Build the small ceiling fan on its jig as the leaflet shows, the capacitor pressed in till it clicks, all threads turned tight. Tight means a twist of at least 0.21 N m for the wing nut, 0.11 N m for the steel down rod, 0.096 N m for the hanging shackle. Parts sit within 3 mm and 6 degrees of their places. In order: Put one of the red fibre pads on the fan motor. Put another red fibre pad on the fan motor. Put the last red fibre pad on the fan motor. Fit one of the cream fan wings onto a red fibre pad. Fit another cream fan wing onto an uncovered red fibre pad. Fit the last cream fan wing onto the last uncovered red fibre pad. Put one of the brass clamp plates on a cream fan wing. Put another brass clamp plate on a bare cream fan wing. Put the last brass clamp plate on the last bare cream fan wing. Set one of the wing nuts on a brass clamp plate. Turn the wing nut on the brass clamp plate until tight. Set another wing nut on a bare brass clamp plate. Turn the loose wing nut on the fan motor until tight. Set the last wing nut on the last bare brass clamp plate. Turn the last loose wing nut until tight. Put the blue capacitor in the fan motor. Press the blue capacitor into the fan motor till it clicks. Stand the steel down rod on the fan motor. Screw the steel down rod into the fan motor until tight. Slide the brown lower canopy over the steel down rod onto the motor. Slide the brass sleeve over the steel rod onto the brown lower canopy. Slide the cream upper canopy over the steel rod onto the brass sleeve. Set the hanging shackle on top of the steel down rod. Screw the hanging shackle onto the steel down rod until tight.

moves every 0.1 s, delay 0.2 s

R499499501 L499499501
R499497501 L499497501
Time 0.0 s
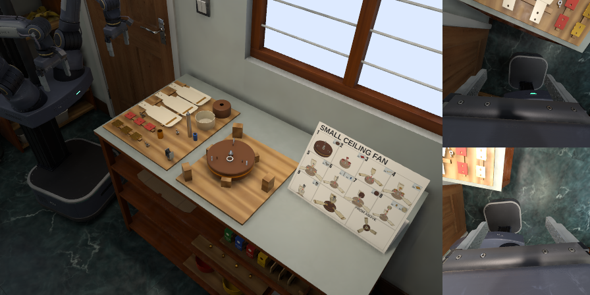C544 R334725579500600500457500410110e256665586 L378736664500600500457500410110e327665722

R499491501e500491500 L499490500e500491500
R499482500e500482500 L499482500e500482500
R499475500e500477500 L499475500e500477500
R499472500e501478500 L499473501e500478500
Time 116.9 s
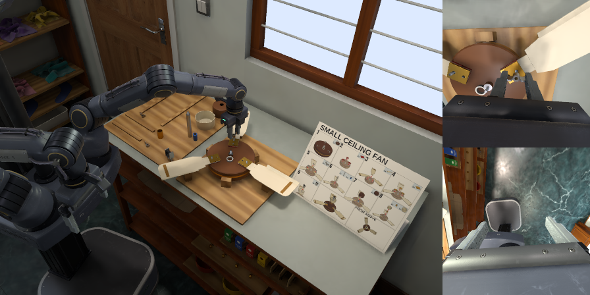C544 R413704401500600500460500408110e334645406 L512774550499600500574501567032e449682517

hold
L498500500500500499500
L498502500
L498504500500500499500
L498505500
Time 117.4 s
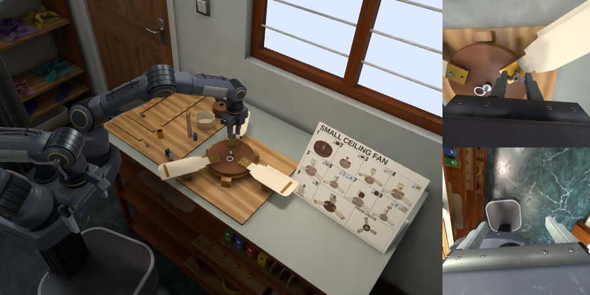C544 R413704401500600500460500408110e334645406 L512774550500600500574500567032e449682517

L499505500
L499505500
L499506500
L499504500
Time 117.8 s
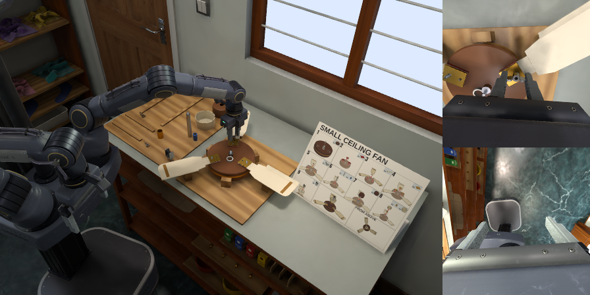C544 R413704401500600500460500408110e334645406 L512777550500600500574500567032e450683517

L499502500
hold
hold
L498502500500524500500
L498502500500548500500
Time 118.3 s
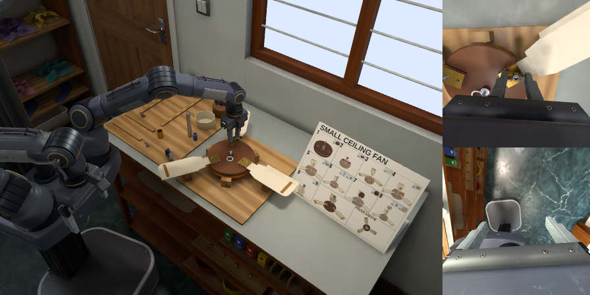C544 R413704401500600500460500408110e334645406 L512778550500600500574500567032e450683517

L498502500500560500500
L498502500500560500500e498495513
L498502500500561500500
L498501499500560500500
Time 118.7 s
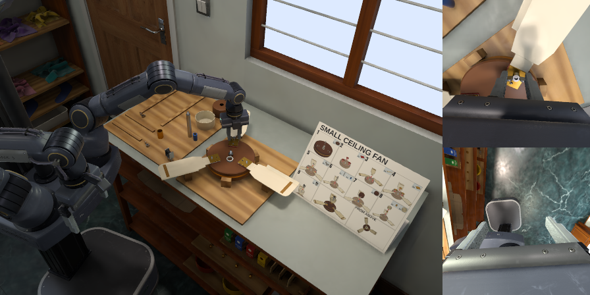C544 R413704401500600500460500408110e335645406 L512778550501600500599499488032e449680522

L497501499500561500500
L497501500500561500500
L497501500500561501500
L497501500500562501500
